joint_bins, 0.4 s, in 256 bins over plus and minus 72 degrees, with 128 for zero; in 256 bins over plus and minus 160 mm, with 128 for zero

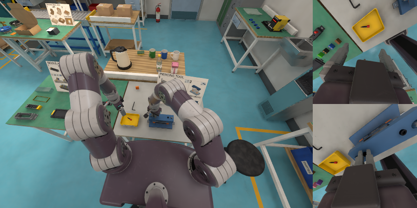R joints -36 46 34 75 -1 25 60, 405 63 123, 1 0 -100, -40 -92 0, 12. L joints 21 23 31 105 0 21 -65, 381 310 220, 0 0 -100, -70 -71 0, 94. Torso joints 851. Base. Camera 13 9 913, 54 5 -84, 10 -99 0

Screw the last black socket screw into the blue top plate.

128 128 128 128 127 128 210 0 128 128 128 128 128 128 128 255 128 128 128 128
